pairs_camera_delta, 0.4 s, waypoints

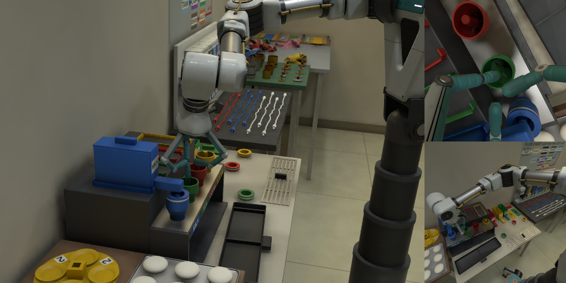R -60 83 1207, -11 80 59, 27 59 -76, 8, tips 0 0 199, 14 8 146, -14 8 146. Base. Camera 742, 3 -93 -37

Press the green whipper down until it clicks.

position x=+0 y=+19 z=+8 rotation rx=-0.1 ry=+0.1 rz=-0.3 grip=+1 thumb thumb_x=+0 thumb_y=-1 thumb_z=+0 index index_x=+0 index_y=+0 index_z=+0 middle middle_x=+0 middle_y=+0 middle_z=+0 | base forward=+0 left=+0 turn_left=+0.0
